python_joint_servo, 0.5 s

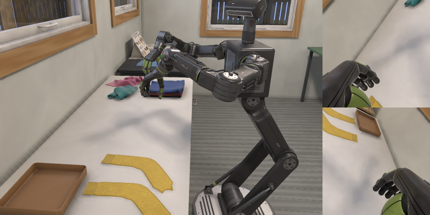R joints 72 53 -52 105 83 -78 2, 497 -204 1085, 1 0 -100, 71 71 1, 50, tips 15 14 124, 21 80 126, 4 79 125, -13 79 121, -28 82 109. L joints 90 57 -77 110 82 -67 20, 492 178 1081, 0 0 -100, -82 57 0, 51, tips 15 -14 124, 21 -80 125, 4 -80 125, -13 -80 121, -28 -82 110. Torso joints 450. Base. Camera 482 1440 1534, -2 -93 -38, -100 2 0
right.servo_j([1.258, 0.929, -0.909, 1.836, 1.453, -1.357, 0.034])
right.gripper.move(0.050)
right.move_thumb(0.015, 0.014, 0.124)
right.move_index(0.021, 0.080, 0.126)
right.move_middle(0.004, 0.079, 0.125)
right.move_ring(-0.013, 0.079, 0.121)
right.move_little(-0.028, 0.082, 0.109)
left.servo_j([1.566, 0.993, -1.339, 1.920, 1.438, -1.174, 0.351])
left.gripper.move(0.051)
left.move_thumb(0.015, -0.014, 0.124)
left.move_index(0.021, -0.080, 0.125)
left.move_middle(0.004, -0.080, 0.125)
left.move_ring(-0.013, -0.080, 0.121)
left.move_little(-0.028, -0.082, 0.110)
torso.move(0.450)
base.move(0.000, 0.000, 0.000)

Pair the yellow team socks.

right.servo_j([1.260, 0.924, -0.911, 1.836, 1.450, -1.359, 0.038])
right.move_index(0.021, 0.081, 0.125)
right.move_ring(-0.013, 0.079, 0.122)
right.move_little(-0.027, 0.082, 0.109)
left.servo_j([1.565, 0.996, -1.339, 1.919, 1.440, -1.172, 0.346])
base.move(0.040, 0.087, 0.046)
